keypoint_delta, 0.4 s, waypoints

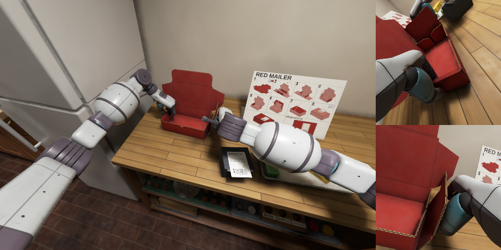R 145 530 548, -19 91 36, 43 -25 87, 31, tips 21 22 154, 22 93 155, 8 54 93. L -111 553 641, 3 99 12, -99 1 16, 0, tips 21 -45 153, 25 -68 152, 9 -56 75. Base. Head -2 44. Camera 594, 0 70 71, 100 0 0

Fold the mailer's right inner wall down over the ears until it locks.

R467494482545496545537465545t501501500i500500500m501500500 L500515501500500497500500497t503475490i502513494m500501504 B500500500
